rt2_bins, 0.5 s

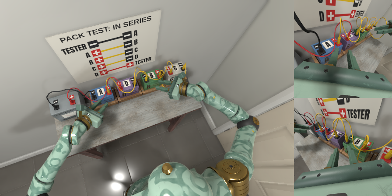R 601 -180 152, 64 65 -41, 71 -70 0, 28. L 602 122 153, 61 -68 -42, -74 -67 0, 28. Base. Camera 255 54 922, 36 -17 -92, -36 -93 4

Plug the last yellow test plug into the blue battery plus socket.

0 56 100 144 128 127 128 0 57 157 143 128 127 128 0 128 128 128
